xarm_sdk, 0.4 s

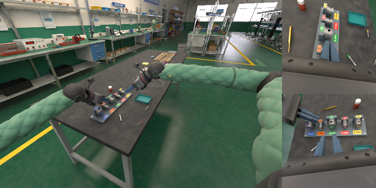R 727 -200 147, 46 60 -65, 79 -61 0, 20. L 766 -63 87, 47 -61 -64, -79 -61 0, 3. Camera 144 -37 493, 78 -33 -53, -39 -92 0
right.set_servo_cartesian([726.9, -200.1, 146.7, 179.9, -49.5, 52.5])
right.set_gripper_position(156)
left.set_servo_cartesian([765.7, -62.8, 87.0, 179.9, -50.4, -52.2])
left.set_gripper_position(20)

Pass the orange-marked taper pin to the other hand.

left.set_servo_cartesian([765.9, -63.1, 78.8, 180.1, -50.5, -52.3])
left.set_gripper_position(0)
